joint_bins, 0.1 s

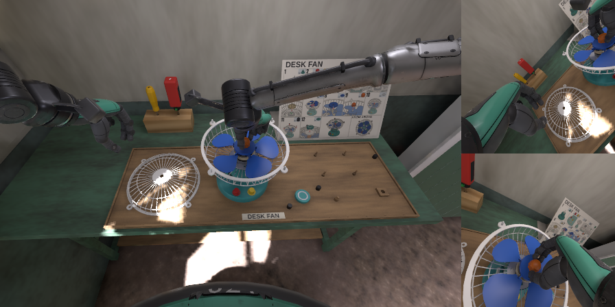R joints 103 23 -114 108 58 -81 114, 469 -39 1034, 1 -1 -100, 93 -38 1, 24, tips 16 26 125, 24 65 125, 6 65 126, -9 40 57, -22 40 52. L joints 63 86 -64 133 64 -60 40, 410 254 1091, 0 0 -100, -98 22 0, 23, tips 15 -28 124, 24 -66 125, 7 -65 126, -10 -40 66, -21 -39 60. Torso joints 376. Base. Head 0 49. Camera 87 0 1430, 64 0 -76, 0 -100 0

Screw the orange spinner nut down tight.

134 140 121 133 126 160 91 77 128 127 128 128 129 128 128 129 128 128 128 128 128 128 128 129 128 129 128 129 127 128 60 128 128 128 128 128 128 128 128 128 128 128 128 128 128 128 127 128 128 128 128 128
